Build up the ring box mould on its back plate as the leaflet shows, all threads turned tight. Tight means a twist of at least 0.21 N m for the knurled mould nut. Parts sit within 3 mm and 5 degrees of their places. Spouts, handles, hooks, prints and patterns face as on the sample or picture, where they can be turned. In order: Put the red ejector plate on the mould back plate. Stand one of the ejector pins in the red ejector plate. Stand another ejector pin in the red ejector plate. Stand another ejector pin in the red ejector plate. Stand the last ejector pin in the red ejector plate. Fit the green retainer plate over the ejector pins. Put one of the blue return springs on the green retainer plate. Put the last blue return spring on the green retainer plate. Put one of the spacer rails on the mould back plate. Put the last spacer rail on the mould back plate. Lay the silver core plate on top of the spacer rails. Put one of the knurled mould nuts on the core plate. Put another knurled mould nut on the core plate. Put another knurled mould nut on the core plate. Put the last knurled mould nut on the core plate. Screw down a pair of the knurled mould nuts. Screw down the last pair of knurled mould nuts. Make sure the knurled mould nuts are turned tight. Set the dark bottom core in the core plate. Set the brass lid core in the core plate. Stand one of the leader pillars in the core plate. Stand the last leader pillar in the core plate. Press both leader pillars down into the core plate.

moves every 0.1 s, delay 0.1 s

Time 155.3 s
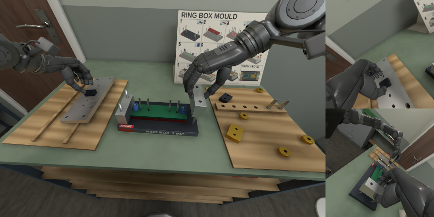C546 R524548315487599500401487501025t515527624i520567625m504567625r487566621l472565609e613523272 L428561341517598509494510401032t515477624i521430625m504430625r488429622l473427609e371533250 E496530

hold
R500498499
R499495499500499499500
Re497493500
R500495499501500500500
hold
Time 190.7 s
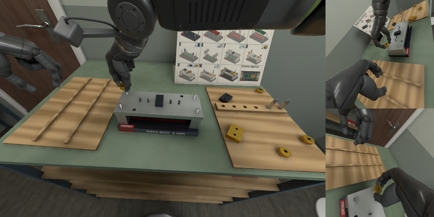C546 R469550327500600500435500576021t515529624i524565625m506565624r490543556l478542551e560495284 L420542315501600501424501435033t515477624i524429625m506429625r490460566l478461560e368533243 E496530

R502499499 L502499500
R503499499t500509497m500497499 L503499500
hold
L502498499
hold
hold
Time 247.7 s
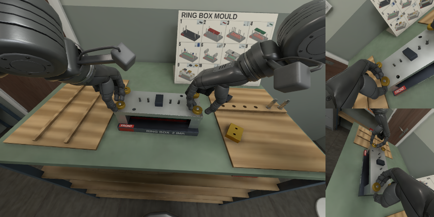C546 R528555312500600500415500552026t515527624i525570626m506567625r490541566l479539560e617522266 L462556314501600500494500400025t515474625i524434625m506434626r490460566l478460560e385519264 E496530

R484499496i499498499m500501500 L511498484t500499500e505492501
R482498481 L524499490
R483499472 L533499494
R485499470t506503500 L535499496i501508499
R495499475t509509500 L525499503i500508499m501505499
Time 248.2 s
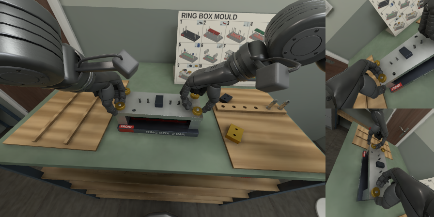C546 R521556307500600500415500552031t509519625i523566625m506567625r490541566l479539560e614519268 L469556309500600500494500400029t515473625i524431626m506427627r490460566l478461560e391514268 E496530

R508499484t505508500 L510499512i500502500m500509498
R516500503t501502500 L490500512m500503499
R514499518t499499500e504505497 L478500504i500499500
R506499519 L479500496i500499500
R501499511m499493499 L490499494m500499501
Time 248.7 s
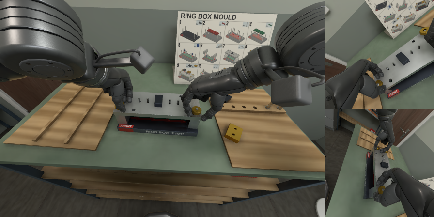C546 R524556306500600500415500552026t516528624i523566625m507572626r490541566l479539560e617521266 L468556313500600500494500400025t517474625i524435626m506435625r490460566l478461560e389517268 E496530

R499500503i500500501m499494499 L499498495
hold
Rm500499500
L500499498m500501499
hold
Rt500505500i500493500 Lt500494500i500502500
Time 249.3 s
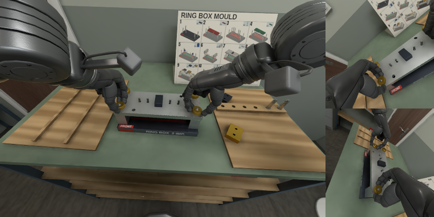C546 R524556308500600500415500552024t515527624i523566626m506566626r490541566l479539560e616521266 L467556311500600500494500400025t515473625i524433626m506433625r490460566l478461560e389517267 E496530

L501500499m500501500e501497499
Rt500501500i500497499 Lt500494500
Rt501514496i499492497m500492497r500500499l500500499 L501499499t501492497i499506498m500504498
Rt503528489i498486494m499486494r500500497l500500497 Lt502478492i498513496m500512496r500500498l501500498
Rt504537483i497480492m499482491l501500497 Lt504466484i497519493m499518492r500500497
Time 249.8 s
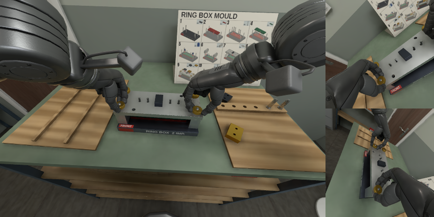C546 R524556308500600500415500552019t515529624i524563626m506564625r490541565l478539559e616521266 L467556311500600500494500400020t515469624i524435625m506434625r490460566l478461559e389515266 E496530

Rt504533485i497483493m499484493r500500497 Lt505464483i497520493m499518492l501500497
Rt503525490i497487495m500488495r500500497l501501498 Lt505464483r500500497
Rl501500498 Lr500500497l501500498
Rr500500497l500500498 Lt504465483l500500498
Rl500500498 Lr500500497l500500498
Rt504525491r499500497l500500498
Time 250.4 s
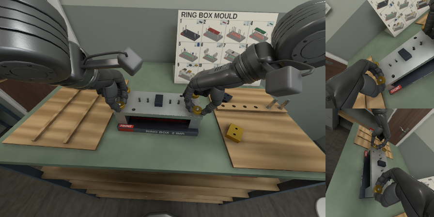C546 R524556308500600500415500552019t515530624i524563625m506564625r490540559l479540554e616521266 L467556311500600500494500400018t515468624i524435625m505434625r490460560l479460554e389515266 E496530

Lr500499497l500499498
R500498499500502500500r500501498l500501498 L500499499500501500500
R500498499500507500500t504527490i498486495m499487495 L500499499500507500500
R500498499500513500500t504531487i498484494m499486494 L500499499500513500500r500499498l500499498
R500498499500517500500t505534485i497482493m499484493r499501499l500501499 L500499499500517500500
R500498500500518500500t506535484i497481493m500483492 L501499499500518500500
